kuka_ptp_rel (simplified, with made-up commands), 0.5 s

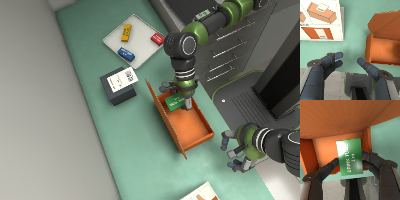R joints -16 6 97 34 -82 108, 525 -37 908, 16 -2 -99, -6 -100 1, 50, tips 0 -32 145, 12 34 147, -12 35 146. L joints 11 -4 117 44 -98 84, 493 213 966, 34 0 -94, 0 -100 0, 33, tips 0 26 145, 12 -24 146, -12 -25 147. Torso joints 713. Base. Camera 669 244 1656, -6 -40 -91, -90 42 -13

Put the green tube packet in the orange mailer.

R: PTP_REL {A1 -6.86, A2 3.48, A3 -10.35, A4 -1.51, A5 8.91, A6 1.20}
R: GRIP(34.8)
L: PTP_REL {A1 -0.03, A2 -0.03, A3 0.06, A4 -0.02, A5 0.00, A6 0.03}
L: GRIP(33.1)
